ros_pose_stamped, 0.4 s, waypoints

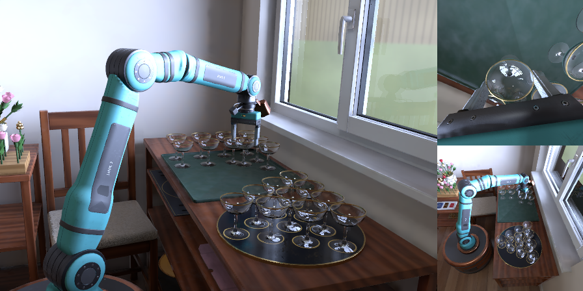R 402 679 892, 0 0 -100, -98 18 0, 86. Base. Camera 743 -934 1295, -26 93 -25, 96 28 3
pose: {position: {x: 0.4023, y: 0.6789, z: 0.8921}, orientation: {x: -0.642, y: 0.767, z: 0.002, w: 0.001}}
gripper: {position: 0.0863}
base: {forward: 0.0000, left: 0.0000, turn_left: 0.000}

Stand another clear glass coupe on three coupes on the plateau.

pose: {position: {x: 0.4693, y: 0.5771, z: 0.9709}, orientation: {x: -0.677, y: 0.736, z: 0.000, w: -0.001}}
gripper: {position: 0.0820}
